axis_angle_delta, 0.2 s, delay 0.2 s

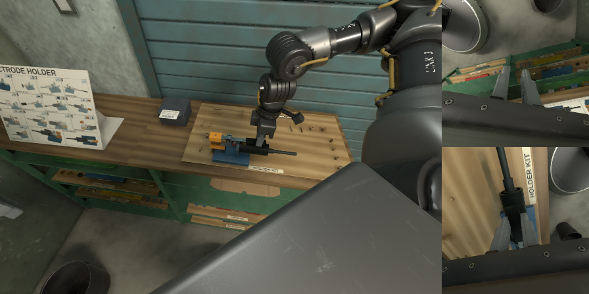R 398 -353 120, 2 4 -100, -79 62 0, 19. L 469 298 194, 0 0 -100, 91 40 0, 20. Base. Head -30 52. Camera 116 -37 594, 53 -31 -79, -50 -87 0

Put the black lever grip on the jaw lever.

right position: 1.2 1.5 0.0; rotation: 0.75 -0.66 -0.02 0.1; gripper: 0.0
left position: 0.0 0.0 0.0
base: 0.0 0.0 0.0
